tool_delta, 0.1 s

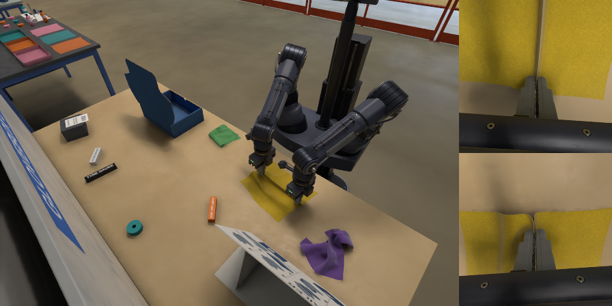R 86 852 742, 0 100 0, 77 0 64, 2. L 212 853 588, 1 100 1, 77 -1 64, 2. Base. Camera 1675, -4 70 71, 100 6 0

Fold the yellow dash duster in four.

R501502485500500500498 L501503484500500500499 B500500500
